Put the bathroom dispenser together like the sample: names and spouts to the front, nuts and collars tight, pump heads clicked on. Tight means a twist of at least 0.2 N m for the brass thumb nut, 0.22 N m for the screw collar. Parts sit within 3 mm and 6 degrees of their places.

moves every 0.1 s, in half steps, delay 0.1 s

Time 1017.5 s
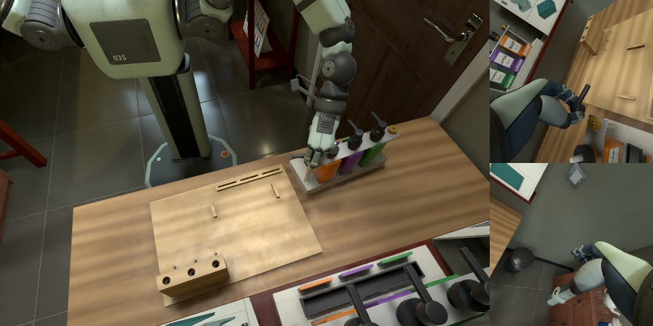C558 R345570323500600500477500403081t513490603i518589604m503590605r489590602e329537406 L541634342501600499537501593015t513475604i521448605m505447605r492464547e517543404

L529484520500566500500i498507497
L529484520500566500500
L528484522500566500500
L528484522500566500500
L529484520500566500500
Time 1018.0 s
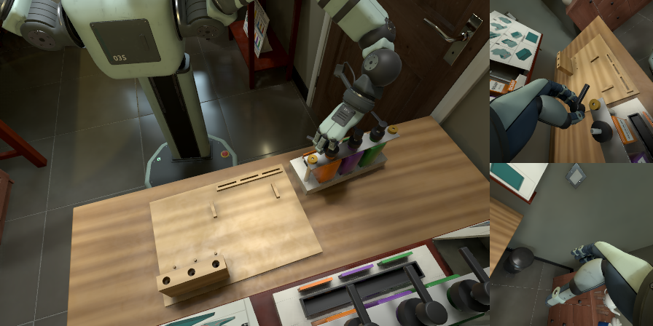C558 R345570322500600500477500403081t513490603i518589604m503590605r489590602e329537406 L548630347500600498583500556015t513475604i520448605m505447605r492464547e530556405

L529486520501564498500
L529490520501560498500e536566501
L523494519503552499500e521550495
L512498513502532501500e509528493
L502502507500514500500
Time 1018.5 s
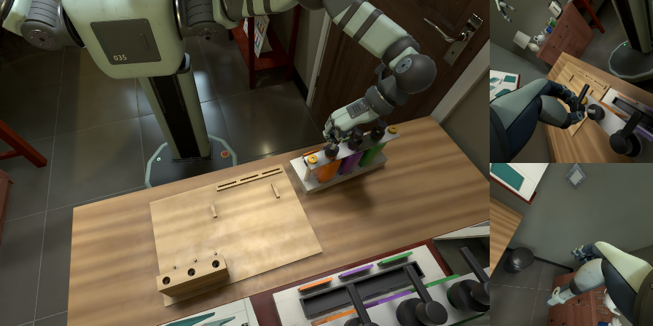C558 R345570322500600500477500403081t513490603i518589604m503590605r489590602e329537406 L555629351501600499599500511015t513475604i520448605m505447605r492464547e539571406

hold
L497500503
hold
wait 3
L495496502i499506498
L493496502
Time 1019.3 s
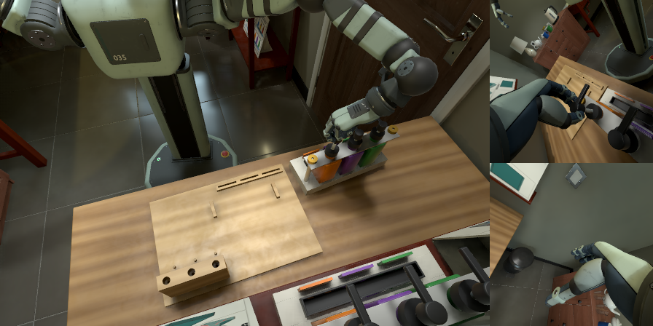C558 R345570322500600500477500403081t513490603i518589604m503590605r489590602e329537406 L555629351501600499600500510015t513475604i520448605m505447605r492464547e539571406

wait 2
L497498503
hold
L497500503500502500500
L497506503500508500500
L499508504500510500500
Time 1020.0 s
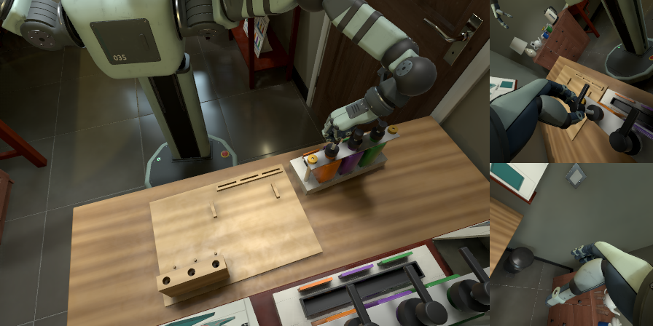C558 R345570323500600500477500403081t513490603i518589604m503590605r489590602e329537406 L555629351501600499600500508015t513475604i520448605m505447605r492464547e538571405

L499506504
L499502504500502500500
L497500503
hold
hold
hold
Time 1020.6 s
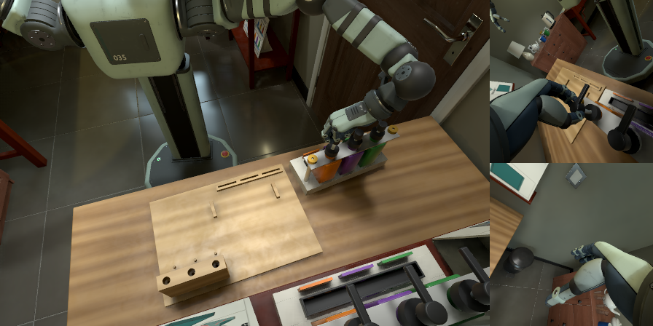C558 R345570322500600500477500403081t513490603i518589604m503590605r489590602e329537406 L555631351500600499600500505015t513475604i520448605m505447605r492464547e539572404

hold
L499502502500502500500
L499508502
L497510501
L497508501
L497506503
L499504504
